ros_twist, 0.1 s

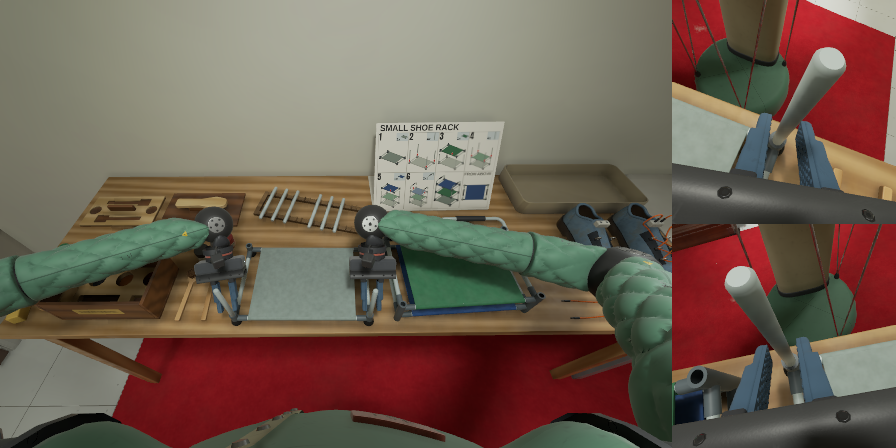R 435 -89 871, -71 0 -70, -1 100 0, 24. L 432 272 870, -70 -12 -70, -17 98 0, 24. Base. Head 0 50. Camera 136 1 1558, 63 0 -77, 0 -100 0

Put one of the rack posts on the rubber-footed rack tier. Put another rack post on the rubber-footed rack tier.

right_twist: {linear: {x: 0.119, y: 0.007, z: 0.028}, angular: {x: -0.01, y: -0.08, z: -0.04}}
right_gripper: {position: 0.024}
left_twist: {linear: {x: 0.131, y: 0.007, z: 0.034}, angular: {x: 0.00, y: -0.13, z: 0.00}}
left_gripper: {position: 0.024}
cmd_vel: {linear: {x: 0.000, y: 0.000}, angular: {z: 0.00}}
head: {pan: 0.00, tilt: 0.00}
